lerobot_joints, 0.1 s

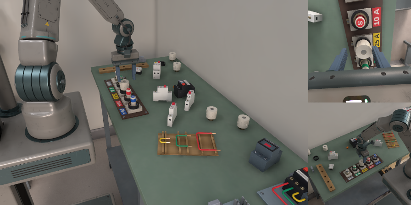R joints -70 27 -37 124 27 37 106, 376 255 894, 0 0 -100, -100 4 0, 56. Torso joints 501. Base. Camera 137 -729 1378, 30 80 -52, 94 -35 0
{"j1.pos": -69.7, "j2.pos": 26.9, "j3.pos": -36.6, "j4.pos": 123.9, "j5.pos": 27.1, "j6.pos": 36.8, "j7.pos": 106.1, "grip.pos": 51, "t1.pos": 501.1, "forward.pos": 0.0, "left.pos": 0.0, "turn_left.pos": 0.0}

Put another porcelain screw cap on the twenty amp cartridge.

{"j1.pos": -61.3, "j2.pos": 24.9, "j3.pos": -35.1, "j4.pos": 122.0, "j5.pos": 22.9, "j6.pos": 39.2, "j7.pos": 90.8, "grip.pos": 51, "t1.pos": 501.0, "forward.pos": 0.0, "left.pos": 0.0, "turn_left.pos": 0.0}
